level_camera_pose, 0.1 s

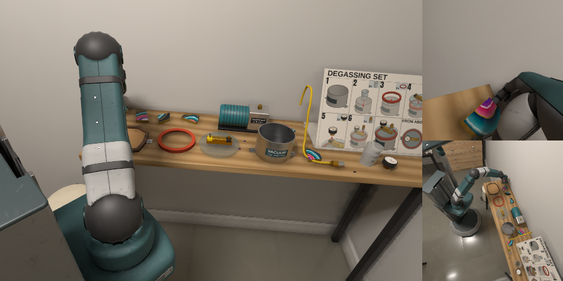R -354 593 989, 12 99 6, -43 0 90, 41, tips 15 8 125, 15 85 126, 6 43 74. Camera 610, 3 59 80, 100 -6 0
R411648497512599506457500590041t500500500i500500500m500500500

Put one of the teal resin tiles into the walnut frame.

R411648497510599505460500592041t500499500i500496500m500500497
